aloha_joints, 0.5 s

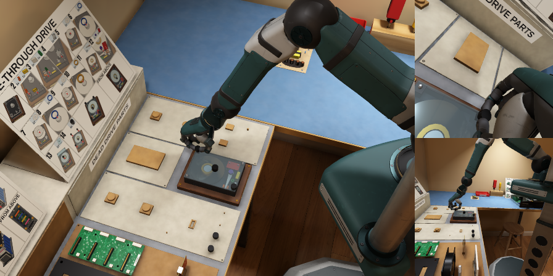R joints -42 55 103 -4 3, 449 376 42, -16 -10 -98, 75 63 -19, 2, tips 15 34 106, 19 58 107, 6 43 65. Torso joints 740. Base. Camera -340 606 1145, 59 -19 -79, -31 -95 0
[-0.738, 0.965, 1.795, -0.074, 0.052, 0.02, 0.015, 0.034, 0.106, 0.019, 0.058, 0.107, 0.006, 0.043, 0.065, 0.740, 0.000, 0.000, 0.000]

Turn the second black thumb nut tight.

[-0.717, 0.962, 1.882, -0.228, 0.596, 0.00, 0.020, 0.052, 0.095, 0.022, 0.040, 0.096, 0.006, 0.045, 0.063, 0.740, 0.000, 0.000, 0.000]
